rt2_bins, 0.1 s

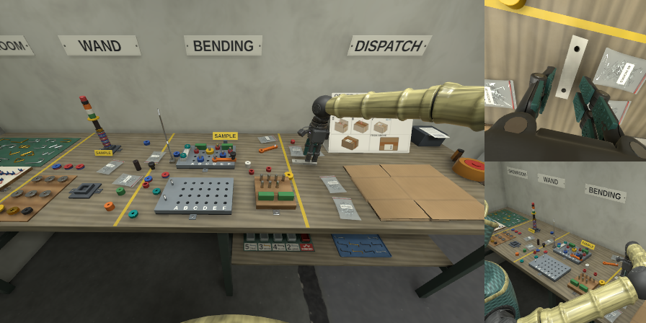R 871 -221 832, 1 0 -100, 100 2 1, 42. Base. Head 7 37. Camera 136 10 1321, 79 10 -60, 12 -99 0

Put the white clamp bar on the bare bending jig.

0 129 131 126 128 128 128 160 128 128 128 128 128
